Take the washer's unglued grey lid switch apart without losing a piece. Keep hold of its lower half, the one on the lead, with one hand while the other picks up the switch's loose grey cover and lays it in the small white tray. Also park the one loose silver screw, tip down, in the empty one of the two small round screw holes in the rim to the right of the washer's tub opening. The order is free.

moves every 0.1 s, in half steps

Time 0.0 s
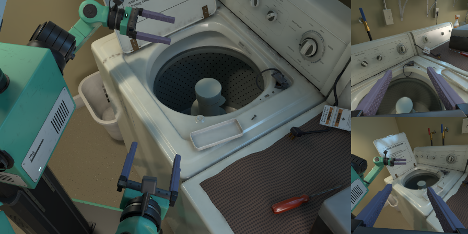C553 R475676359509527596593533482080e410700292 L480700476596526488487501401080e371718446

R498498500 L498498500
R496502500 L498502500
R496514502e500516500 L498514500e500516500
R498530502e502532500 L496530502e500532500
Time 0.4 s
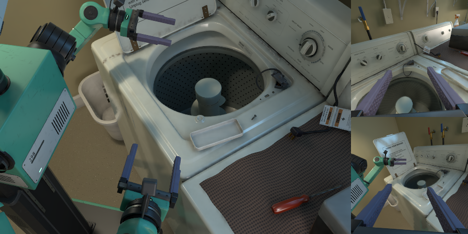C553 R474678358509527596593533482080e410701292 L481701476596526488487501401080e371719446

R498542500e500542500 L496542502e500542498
R498550500e496546500 L498550500e500544492
R498548500e496546500 L498550500e500544494
R496542500e500542500 L498542500e500542500
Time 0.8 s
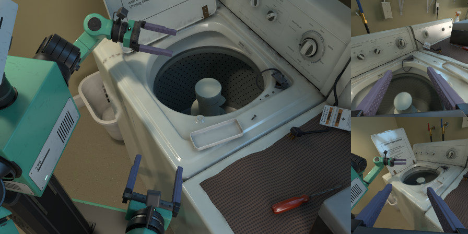C553 R475689358509527596593533482080e409711292 L480713476596526488487501401080e371728445

R496540502e500542500 L498540500e500540500
R498538502e500540500 L498538500e500540500
R498538500e500540500 L498538502e500540502
R498536500e502540500 L498536500e500540504
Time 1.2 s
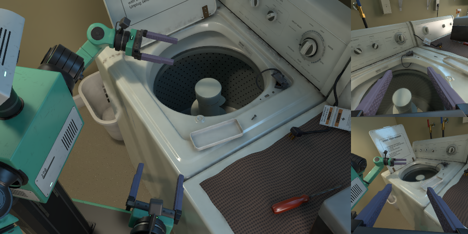C553 R475698358509527596593533482080e409720292 L480722476596526488487501401080e371737445

R498538500e500540500 L498538500e500540502
R498534502e502538500 L498534500e500540504
R498524502e504532500 L498524502e499536510
Re504516500
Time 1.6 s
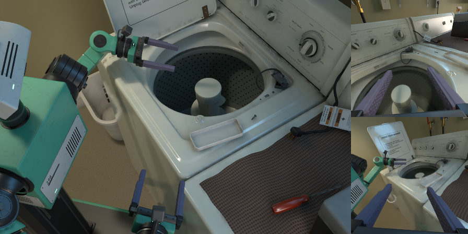C553 R475705359509527596593533482080e410728292 L481728476596526488487501401080e371746446

L496500500
R496498500
hold
hold
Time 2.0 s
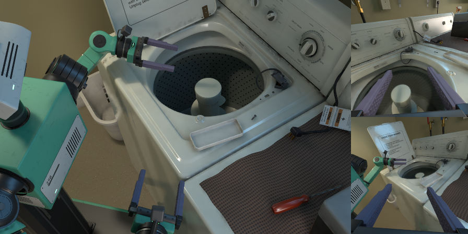C553 R474705358509527596593533482080e410728292 L480728476596526488487501401080e371746446

L514502499502502504480
L534504498502502508500
L556508497503504516500
L572508494505506520500
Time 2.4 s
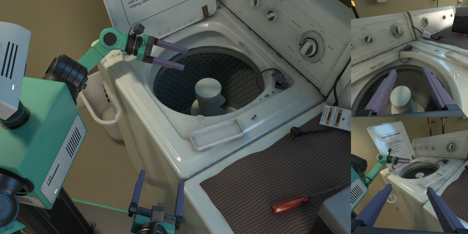C553 R474705358509527596593533482080e410728292 L490729475593535485484501401060e375745457

L585510493505508524500
L591512492506508526500
L591512492506508526500
L591510492506506526500
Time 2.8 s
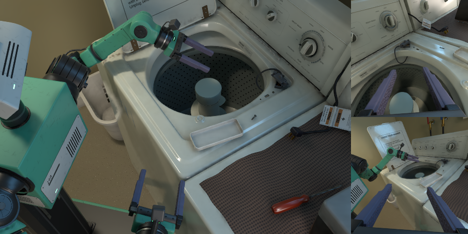C553 R475705359509527596593533482080e410728292 L510732473583552481477502403060e394737481

L591508490506506526500
L591508490506508526500
L591508488507508524500
L587508487507508524500
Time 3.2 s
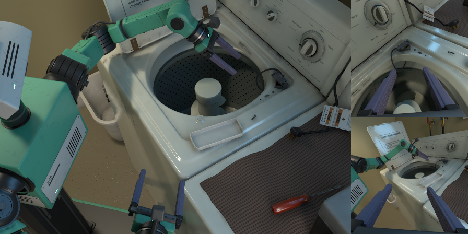C553 R475705359509527596593533482080e410728292 L530735470569569479471501404060e418719493

L575508489505508522500
L564504500505506518500e579340489
L552498507505502514500e566368470
L542498501504502508500
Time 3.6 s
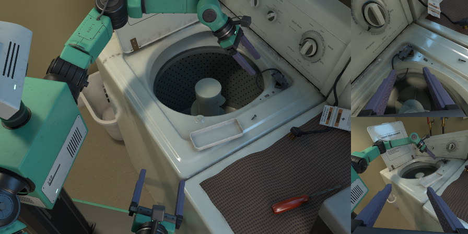C553 R475705359509527596593533482080e410728292 L544736470558579480467500405060e435688491

L526500494502502504500
L510500497
hold
hold
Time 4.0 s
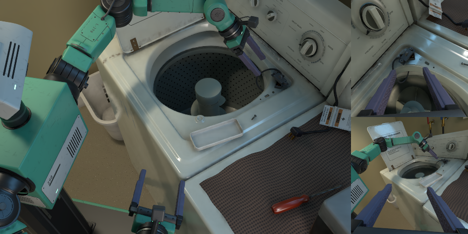C553 R475705359509527596593533482080e410728292 L547737470557580480467500406060e440684488

hold
hold
hold
L494496498
hold
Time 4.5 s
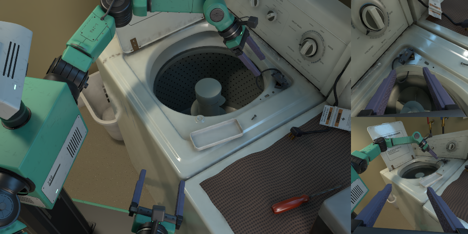C553 R475705359509527596593533482080e410728292 L546737470557580480467500406060e440684488

hold
hold
hold
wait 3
L510500497
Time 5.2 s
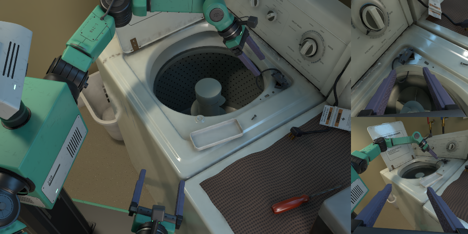C553 R474705359509527596593533482080e410728292 L546737470557580480467500406060e440684488

L524506493500498500500
L539514490
L551518489500498500500
L549520487
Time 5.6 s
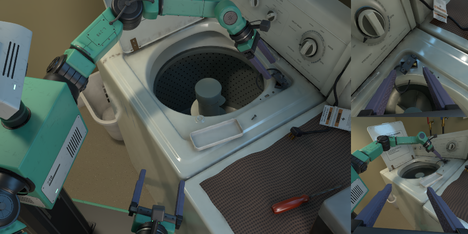C553 R475705359509527596593533482080e410728292 L555740468556580480468500405060e448683481

L541520488500498498500
L524520493
L510520497500498498500
L502520500e509504491
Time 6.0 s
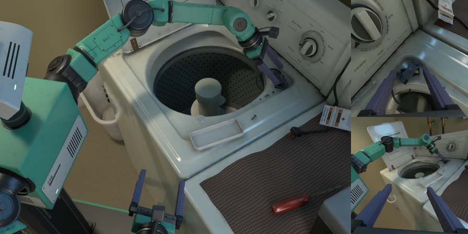C553 R475705359509527596593533482080e410728292 L561745467557580481469499405060e455686476

L500522500e504502492
L498520498e506506494
L496518498e504506496
L496510500
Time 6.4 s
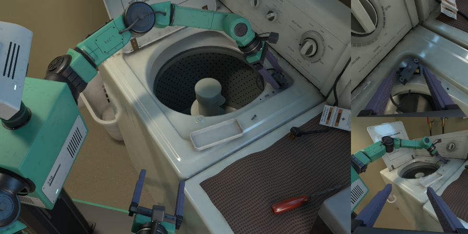C553 R475705359509527596593533482080e410728292 L562750466557580481469500405060e455686475

hold
L496498500
hold
L498498500500500500497
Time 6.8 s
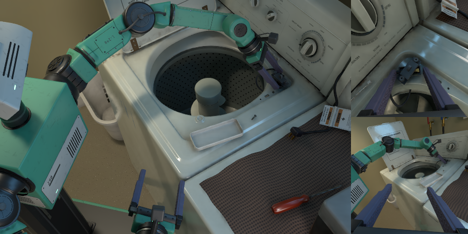C553 R474705359509527596593533482080e410728292 L561750467557580481469500405060e455687475

hold
hold
L496498498500500500496
L496498498500500500497
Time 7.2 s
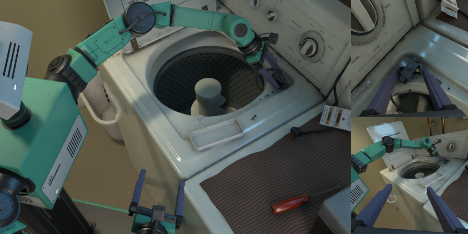C553 R475705359509527596593533482080e410728292 L561750467557580481469500405054e456687475

hold
L498496500500500500497
hold
L496496500500500500497
hold
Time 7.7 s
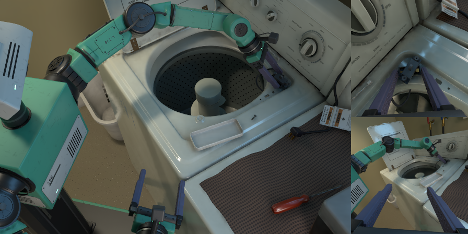C553 R475705359509527596593533482080e410728292 L561750467557580481469500405051e456687475

hold
L498498498500500498496
L498498498500500498508
hold
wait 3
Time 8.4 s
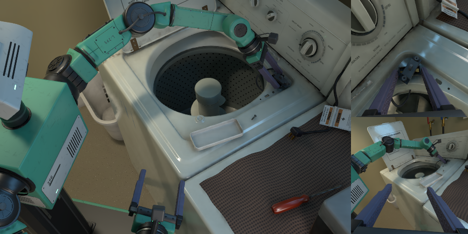C553 R475705359509527596593533482080e410728292 L562750467558580481469500405051e455687475

R503502510498502498493 L496486500500500500504
R513508523494504498500 L496474500
R522512535492506498500 L496466498e504480492
R527516544490506497493 L496462498500502500500
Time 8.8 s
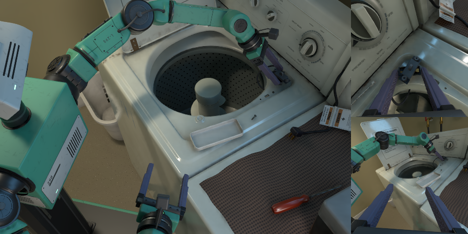C553 R478707365512531594592531478066e412728293 L561745467557580481469500405051e455684475

R531518552488508495500 L492462494502508500500
R535520558486510495493 L485468487502516500500
R536522560484510495500 L477480481500524500500
R538522562484510495493 L471490476498530500500
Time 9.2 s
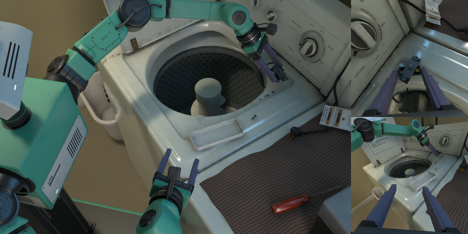C553 R487712378518541589592526469052e419726297 L558740464554580474456500410051e453682476

R540522565486512493500 L469496476498534500500
R540522563486512493493 L468498474500534500500
R538522560484510495500 L468498474500534500500
R538522560484510495493 L468496472500534500500
